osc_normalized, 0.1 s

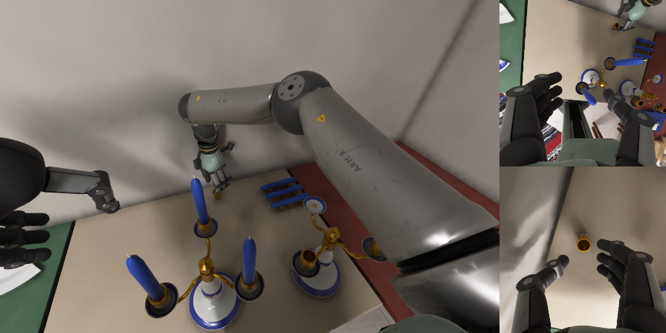R 674 -89 83, 0 0 -100, -88 -48 0, 43, tips 0 -31 144, 23 30 146, 0 30 146, -23 30 146. L 351 122 401, 32 -13 -94, 9 -98 17, 64, tips 0 42 145, 23 -40 147, 0 -40 147, -23 -40 147. Base. Camera 134 -27 620, 71 -26 -66, -34 -94 0

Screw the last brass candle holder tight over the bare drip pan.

[0.002, 0.004, -0.013, -0.002, 0.006, 0.011, 0.31, 0.000, 0.000, 0.000, 0.000, 0.000, 0.000, 0.000, 0.000, 0.000, 0.000, 0.000, 0.000, -0.002, -0.001, 0.001, 0.000, 0.000, 0.000, -0.02, 0.000, 0.000, 0.000, 0.000, 0.000, 0.000, 0.000, 0.000, 0.000, 0.000, 0.000, 0.000, 0.000, 0.000, 0.000]
